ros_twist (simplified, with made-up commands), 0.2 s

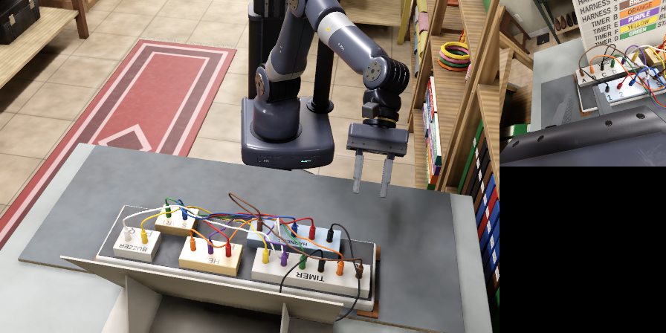R 686 138 311, 69 -16 -71, -22 -97 1, 40. Base. Camera 1468 -109 1022, -77 2 -64, 2 100 1

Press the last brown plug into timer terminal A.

twist: {linear: {x: -0.220, y: 0.047, z: 0.065}, angular: {x: 0.00, y: 0.00, z: 0.00}}
gripper: {position: 0.040}
cmd_vel: {linear: {x: 0.000, y: 0.000}, angular: {z: 0.00}}
